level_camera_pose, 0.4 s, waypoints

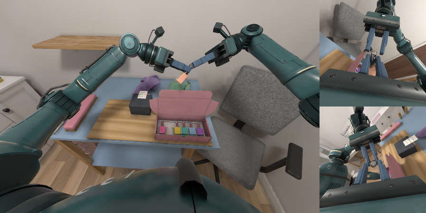R 128 176 398, -90 37 -25, 0 55 83, 30. L 98 188 389, 93 36 -5, 13 -47 -88, 17. Base. Camera 511, 0 70 71, 100 0 0
R532544350410537475500555583030 L524547347593536495513453412017 B500500500

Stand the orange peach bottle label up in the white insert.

R537543350407531480508571570036 L522551345591542502524453415009 B499500500
